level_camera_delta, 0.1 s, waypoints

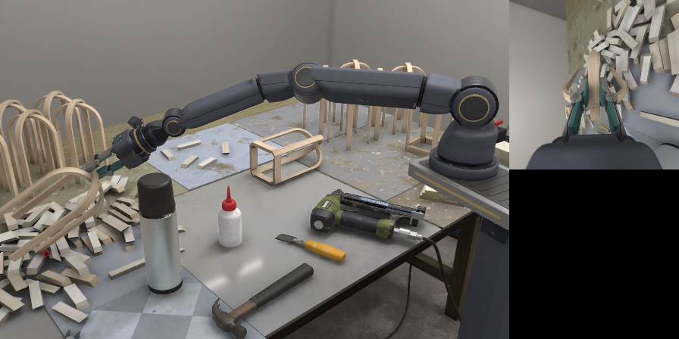R -375 518 1071, -86 51 0, 48 81 34, 17. Camera 736, -1 44 90, 100 1 0

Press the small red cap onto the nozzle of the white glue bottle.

R504498504500500500484
